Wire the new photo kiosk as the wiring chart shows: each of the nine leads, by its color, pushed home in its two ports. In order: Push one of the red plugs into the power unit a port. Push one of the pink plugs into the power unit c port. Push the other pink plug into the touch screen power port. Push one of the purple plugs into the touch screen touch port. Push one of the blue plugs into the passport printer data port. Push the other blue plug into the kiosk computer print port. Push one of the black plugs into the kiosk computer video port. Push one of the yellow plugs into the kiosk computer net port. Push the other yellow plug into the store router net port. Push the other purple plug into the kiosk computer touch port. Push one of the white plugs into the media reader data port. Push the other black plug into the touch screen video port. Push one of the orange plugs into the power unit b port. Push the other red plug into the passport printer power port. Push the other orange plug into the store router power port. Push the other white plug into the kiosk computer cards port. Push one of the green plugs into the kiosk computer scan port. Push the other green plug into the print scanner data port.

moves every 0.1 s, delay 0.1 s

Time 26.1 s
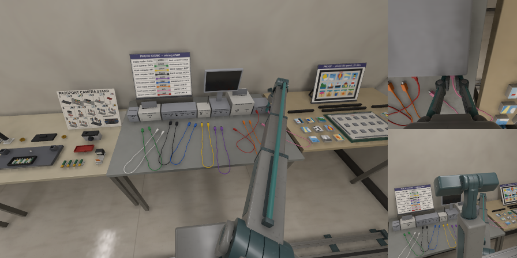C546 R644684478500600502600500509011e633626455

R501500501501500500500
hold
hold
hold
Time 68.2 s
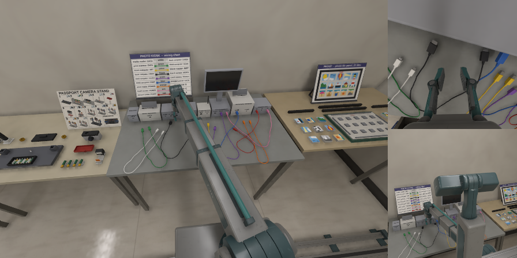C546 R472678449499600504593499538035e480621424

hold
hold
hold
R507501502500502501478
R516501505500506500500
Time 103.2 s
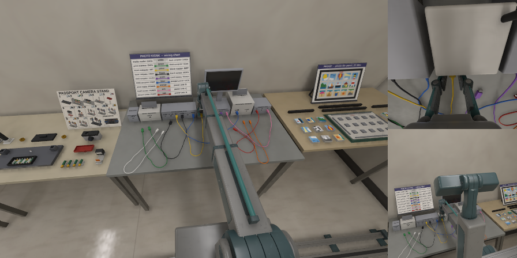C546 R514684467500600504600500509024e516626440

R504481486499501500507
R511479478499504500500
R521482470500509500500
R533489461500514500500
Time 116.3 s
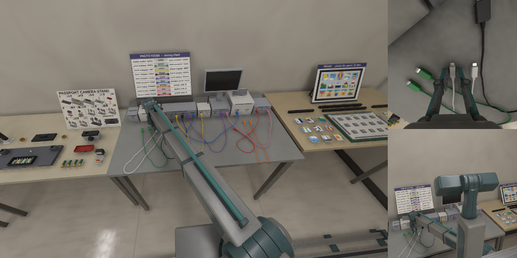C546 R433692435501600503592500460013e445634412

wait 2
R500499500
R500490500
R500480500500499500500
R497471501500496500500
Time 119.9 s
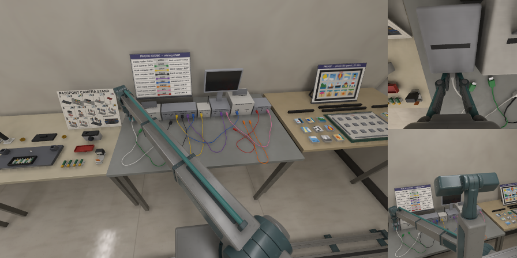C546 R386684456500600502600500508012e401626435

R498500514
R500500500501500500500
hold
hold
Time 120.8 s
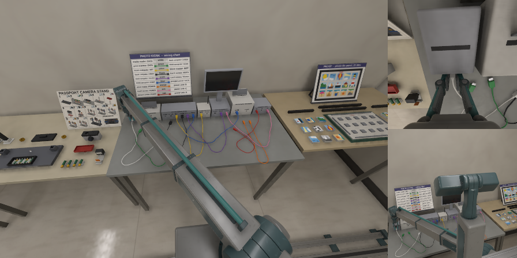C546 R386684455500600502600500509012e401626435

R501500497
hold
R501500497500500500500
hold
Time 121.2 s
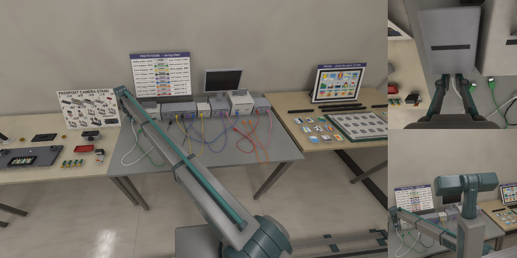C546 R386684455500600504600500509012e402626433

hold
hold
R500499500500500500500
hold
hold
hold
R500500500
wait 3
R500500500500500500514
R500500500500500500510
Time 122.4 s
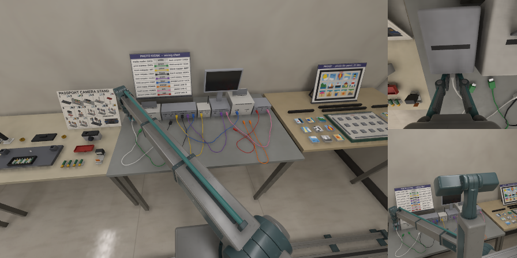C546 R386684455499600504600500509012e402626433

hold
hold
R500498499
R501490494
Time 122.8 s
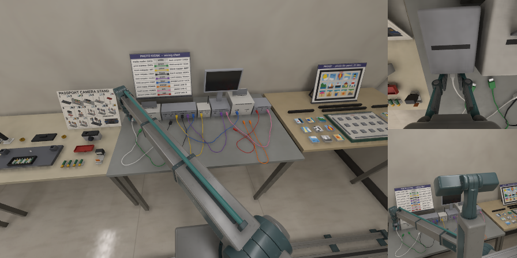C546 R386684455499600504600500509022e402626433

R503482489499500500513
R512478486499501500500
R525480487499503500500
R544487491500505499500
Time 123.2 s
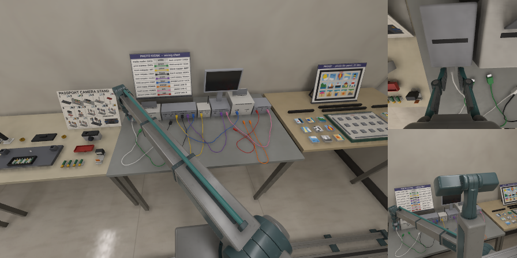C546 R386681454499600504600500509025e403623431

R559494494500507500500
R570499496500508500500
R575501498500509500500
R577502500500509500500
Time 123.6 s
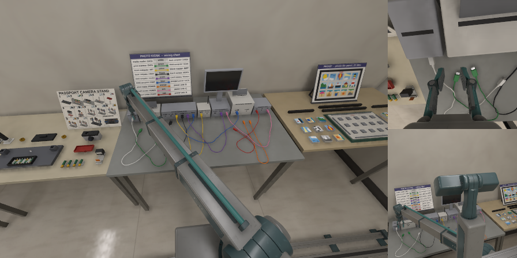C546 R402677450500600504600500502035e417620428

R577502503500509499500
R577502505500509499500
R577502507500509499500
R576502508500509500500
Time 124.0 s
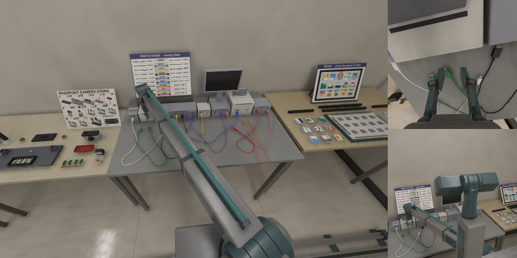C546 R425677451500600504600500493035e438620427

R571502508500508500500
R559502507500507500500
R545501506500505500500
R527501504
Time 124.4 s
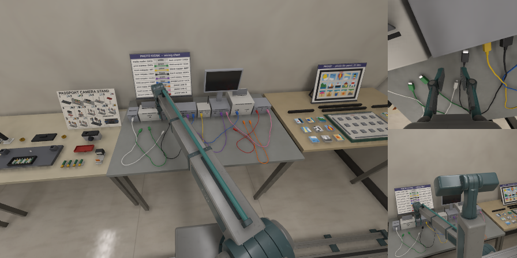C546 R447678453500600504599500484035e458621428

R514500502
R506500501500501499500
hold
hold
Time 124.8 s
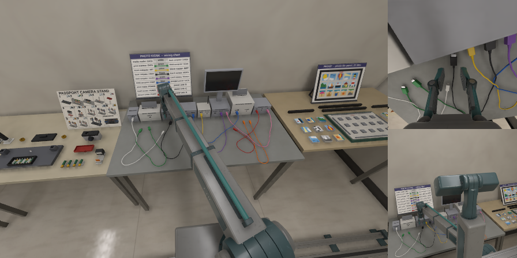C546 R454678454500600504598500482035e464621429

hold
hold
R501510501500501500500
R503520501
R503533501500502500500
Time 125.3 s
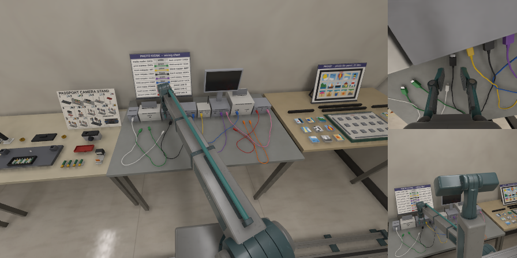C546 R454678454501600504598500481035e464621429

R502539501500502500500
R501535500
R500526500
R500514500
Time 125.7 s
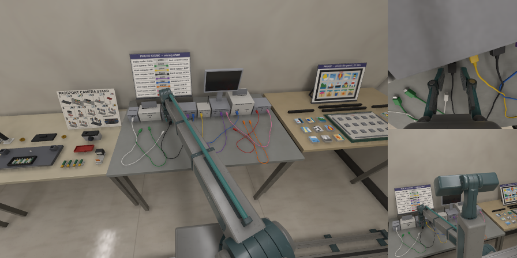C546 R455689454501600503598500479035e464631430

hold
hold
R500501500500500500465
R500500500
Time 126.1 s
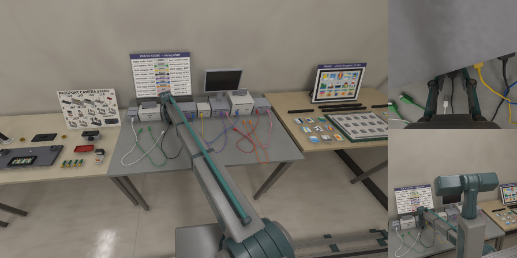C546 R455692454501600504598500479035e464634429

hold
hold
hold
hold
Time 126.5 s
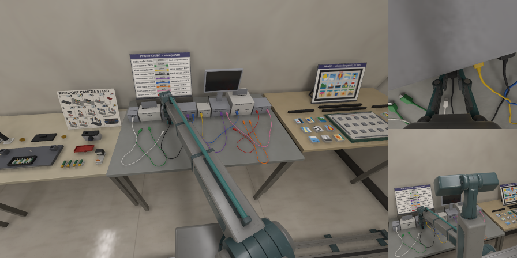C546 R455692454501600504598500479020e464634430

R500498500
R500489500
R500478500
R502467500500499500500
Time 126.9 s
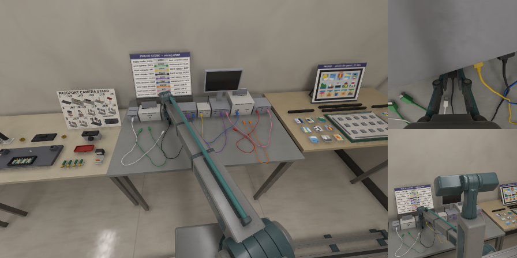C546 R455692454501600503598500479020e464633429

R507462500500497500500
R522466502500496500500
R540475504500495500500
R557485506500494500500
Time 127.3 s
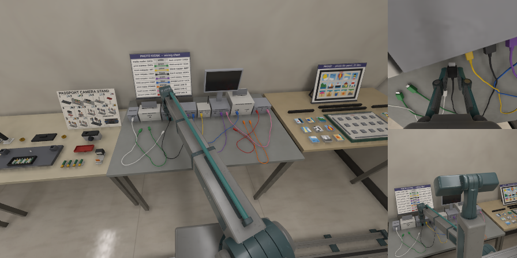C546 R457682455501600504598500481020e466624429

R568492507500493500500
R573497507500493500500
R575499507500493500500
R576500508500493500500
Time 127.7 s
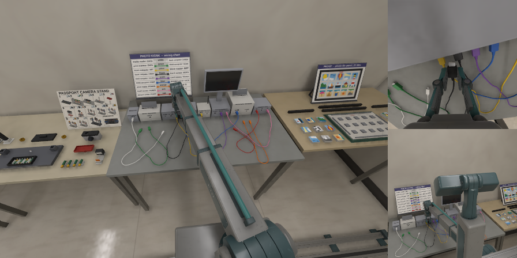C546 R475678456500600504599500488020e483621430

R576500508500493500500
R576500508500493499500
R576500507500493499500
R576500507500493499500
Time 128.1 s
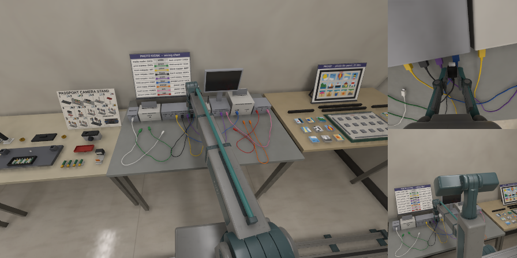C546 R498678459500600504600501495020e504621432

R576500507500493500500
R575500507500493500500
R573501507500493500500
R564504507500494499500
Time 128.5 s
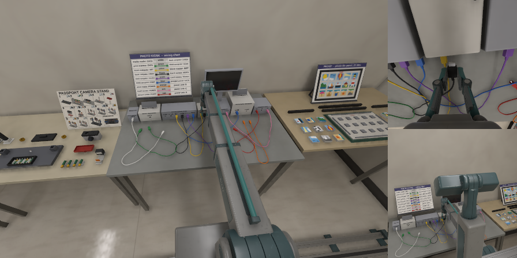C546 R522678461499600504600500502020e524621434

R553508508500495499500
R535514508
R520518508
R509516506
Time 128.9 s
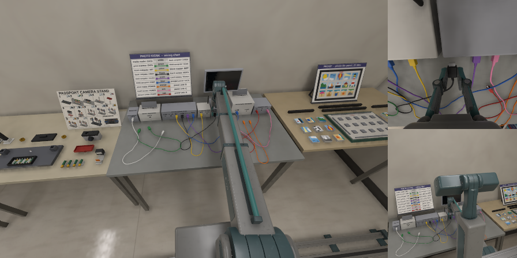C546 R539680463500600503600500508020e539622436

R503510504
R501505502
hold
hold
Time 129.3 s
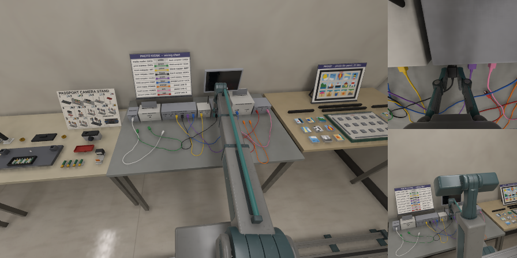C546 R541684464500600504600500509020e541626437

hold
hold
hold
hold
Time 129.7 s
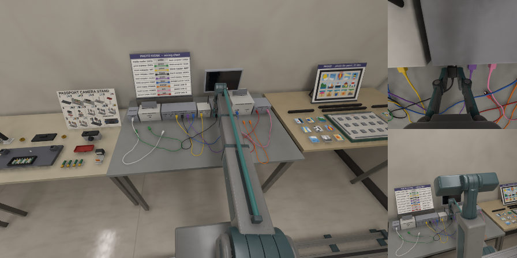C546 R541684465500600504600500509020e541626438

R500500501
R499500503
R499500505
R498500507
R499500508
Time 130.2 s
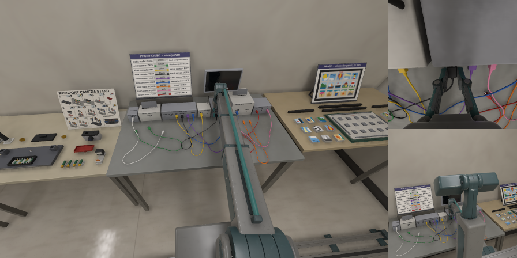C546 R541684465500600504600500509020e541626438

R499500508
R499500508
R499500508
R499499509
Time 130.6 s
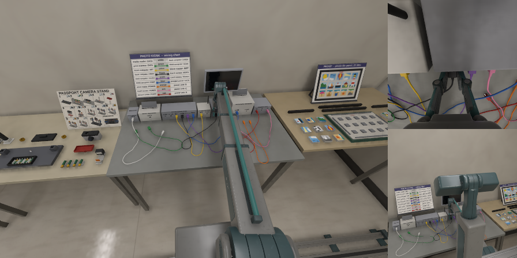C546 R541684467500600503600500509020e541626440

R499500510
R499500511
R499500513
R499500513
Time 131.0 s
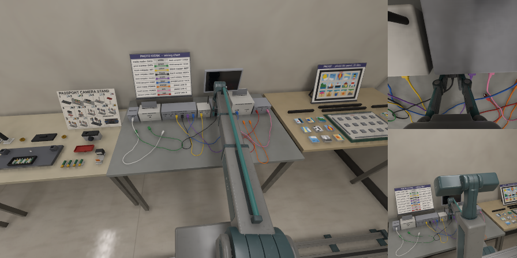C546 R541684469500600502600500509020e540626443

R499500513
R500500501501500500500
hold
hold
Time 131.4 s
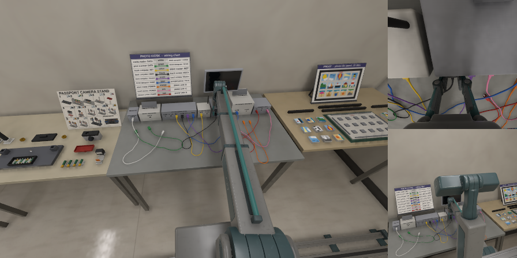C546 R541684470500600501600500509020e540626445

hold
hold
hold
R500500499502500500500
R500500497
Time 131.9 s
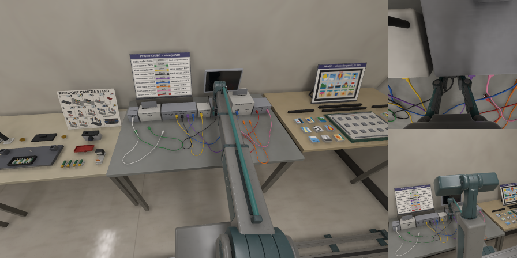C546 R541684469500600502600500509020e540626443

hold
hold
hold
R500500500500500500500
hold
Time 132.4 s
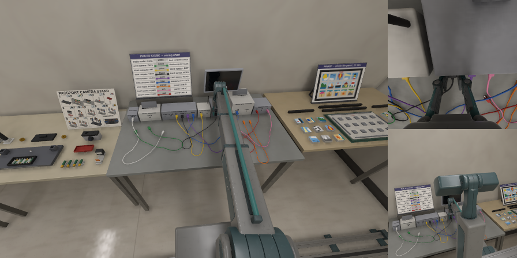C546 R541684469500600504600499509020e540626441

hold
hold
R500500500500500500515
R500500500500500500510
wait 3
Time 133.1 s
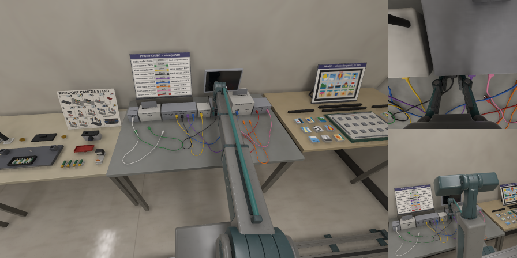C546 R541684469500600504600499509022e540626442

hold
R500496498
R501488493499500500500
R504481488499500500496
R513478486
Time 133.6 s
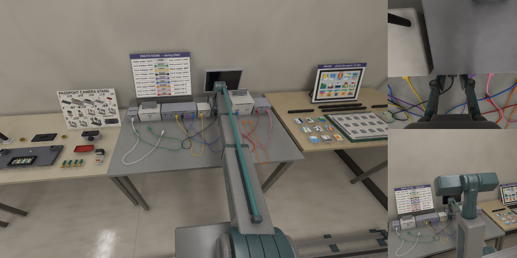C546 R541683469500600504600499509030e540625441

R526481487500502500500
R544488490500503500500
R559495491500504500500
R568499492500504500500
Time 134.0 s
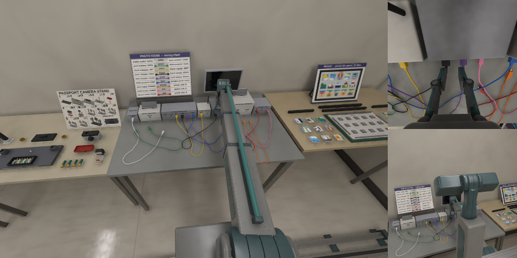C546 R547677465500600504600500507026e546620438

R572501492500505500500
R574502492500505500500
R574502493500505500500
R574502493500505500500
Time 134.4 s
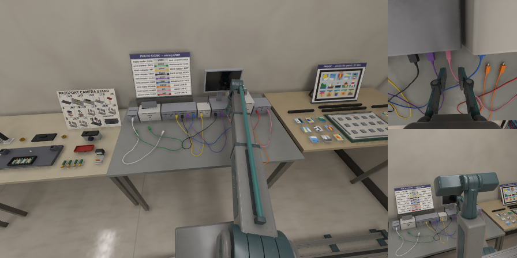C546 R568677462500600504600500503026e564620435

R574502493500505500500
R573502492500505500500
R567502493500504500500
R555502494500504499500
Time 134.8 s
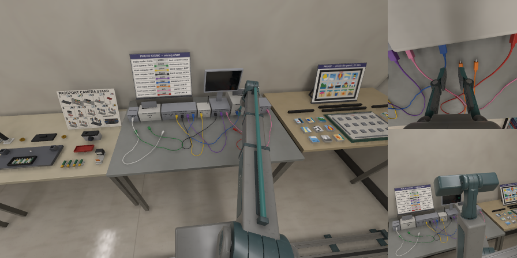C546 R590678460500600504600500497026e584621434

R539501496
R523501498
R512500499
hold
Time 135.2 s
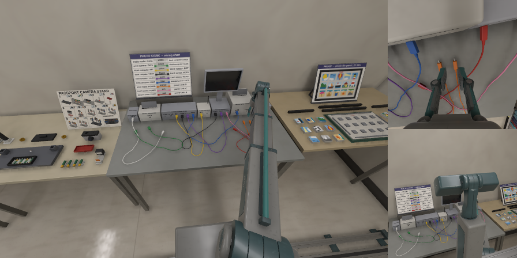C546 R605678458500600504600500494026e597621432

hold
hold
hold
hold
R501509495500497500500
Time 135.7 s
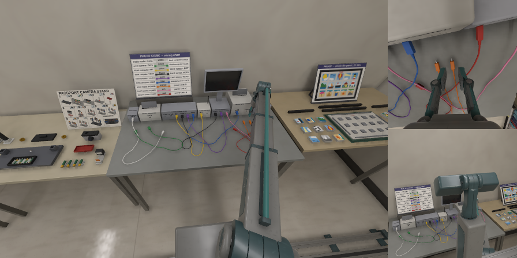C546 R606678458501600504600500494026e597621432

R501519491500494500500
R501532490500492500500
R501540493500493500500
R500536497
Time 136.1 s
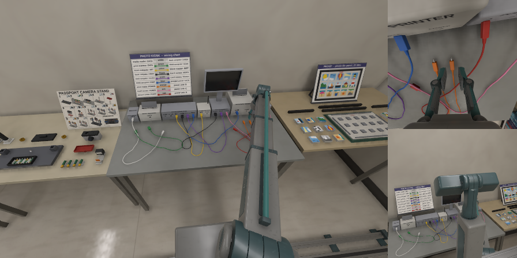C546 R606684456500600504600500500026e598625431

R500527499
R500514500500499500500
hold
hold
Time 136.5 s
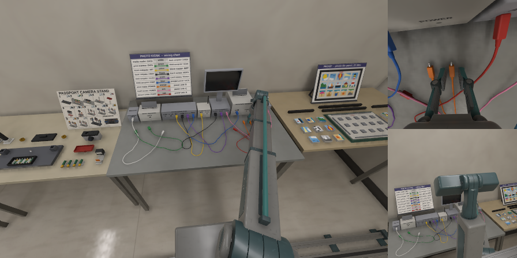C546 R606692456500600504600500502026e598633430

R500501500500500500474
hold
R500500500
hold
